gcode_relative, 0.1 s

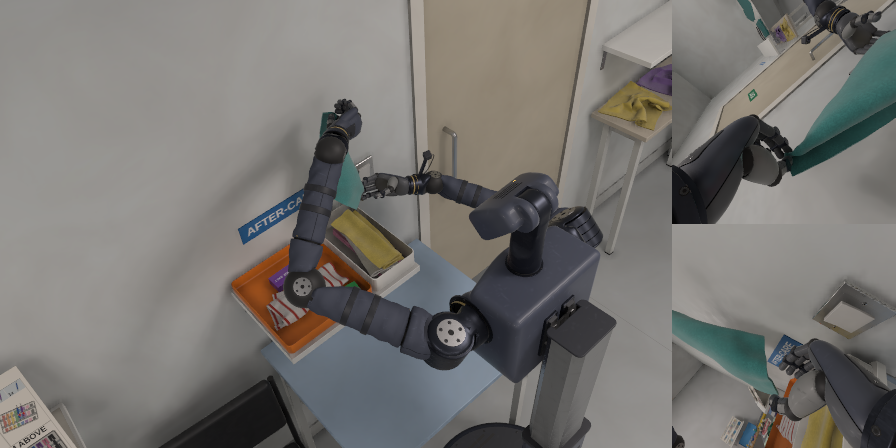R 626 -34 506, -21 95 23, 98 21 2, 40, tips 15 20 124, 21 74 125, 4 75 125, -13 75 122, -27 77 110. L 641 39 815, 97 -21 -10, 22 95 21, 2, tips 15 -42 121, 21 -58 124, 4 -60 125, -13 -56 122, -28 -58 109. Base. Camera -460 776 1763, 60 -37 -71, -63 -77 -13

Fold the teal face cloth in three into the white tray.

T1 G91 G1 X1.1 Y5.6 Z0.2 A-0.1 B0.3 C0.9 S40.0
T2 G91 G1 X0.0 Y0.0 Z0.0 A0.0 B0.0 C0.0 S0.0
